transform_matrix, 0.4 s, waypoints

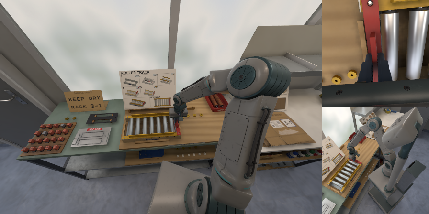R 449 202 98, 0 0 -100, -39 92 0, 8. Base. Head 18 48. Camera -1 175 733, 64 21 -74, 31 -95 0
matrix: -0.923 -0.386 -0.001 0.449 -0.386 0.923 -0.001 0.202 0.001 0.000 -1.000 0.098; gripper: 0.008
base: 0.000 0.000 0.000
head: 0.314 0.837

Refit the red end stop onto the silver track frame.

matrix: -0.923 -0.385 0.004 0.449 -0.385 0.923 0.001 0.202 -0.005 0.000 -1.000 0.096; gripper: 0.000
